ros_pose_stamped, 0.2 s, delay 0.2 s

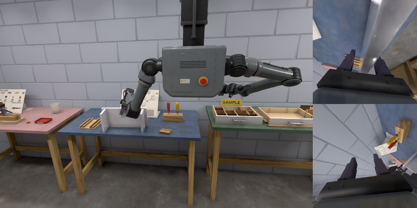R 481 -178 364, 77 61 -18, -47 35 -81, 50. L 411 614 158, 3 43 -90, -99 -8 -8, 56. Base. Camera -1058 20 748, 93 17 -32, 17 -98 -4
right_pose: {position: {x: 0.4805, y: -0.1777, z: 0.3637}, orientation: {x: -0.560, y: 0.527, z: -0.094, w: 0.632}}
right_gripper: {position: 0.0500}
left_pose: {position: {x: 0.4113, y: 0.6138, z: 0.1585}, orientation: {x: -0.724, y: 0.655, z: 0.133, w: 0.174}}
left_gripper: {position: 0.0562}
base: {forward: 0.0000, left: 0.0000, turn_left: 0.000}

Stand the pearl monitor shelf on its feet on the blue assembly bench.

left_pose: {position: {x: 0.4113, y: 0.6138, z: 0.1582}, orientation: {x: -0.723, y: 0.655, z: 0.133, w: 0.174}}
left_gripper: {position: 0.0004}
base: {forward: 0.0001, left: 0.0000, turn_left: 0.001}
